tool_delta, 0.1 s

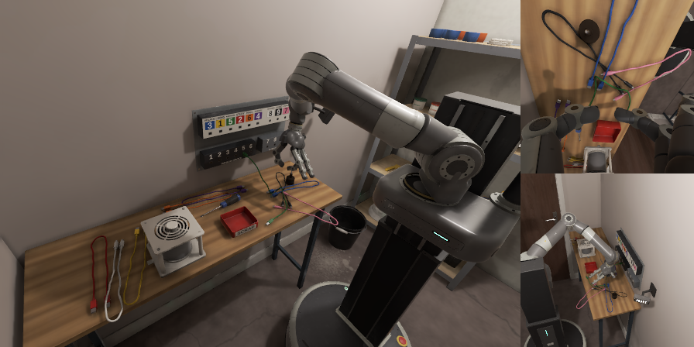R 156 588 953, -12 97 -22, 70 -7 -71, 22, tips 0 -24 158, 30 122 159, 0 21 160, -30 124 157. Base. Camera 1562, 4 55 84, 100 -7 0

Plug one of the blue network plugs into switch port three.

R505501503501503501499t500500500i500503497m500499500r500501499 B500500500
